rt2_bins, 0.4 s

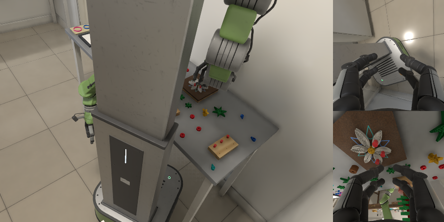R 360 -97 871, -27 33 -90, -76 -66 -1, 19, tips 18 -17 147, 18 18 147, -18 17 146, -18 -17 146. L -29 273 600, -33 -26 -91, 54 74 -41, 50, tips 18 33 147, 18 -33 147, -18 -33 147, -18 33 147. Base. Camera -598 -245 1630, 66 20 -73, 42 -90 13

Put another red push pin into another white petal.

0 120 76 176 131 132 43 218 128 128 128 128 128 128 128 128 128 128 128 128 128 128 128 128 128 128 153 128 128 128 128 128 128 128 128 128 128 128 128 128 128 128
